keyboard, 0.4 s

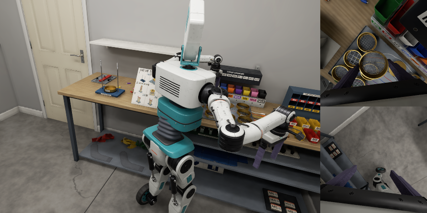R 552 637 724, 0 100 0, -86 0 -51, 128. L 474 612 1537, -1 100 0, 84 0 54, 105. Base. Camera 750, 3 46 89, 100 -7 0

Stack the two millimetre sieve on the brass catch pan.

L> a1 x12 B 0 0 5.6
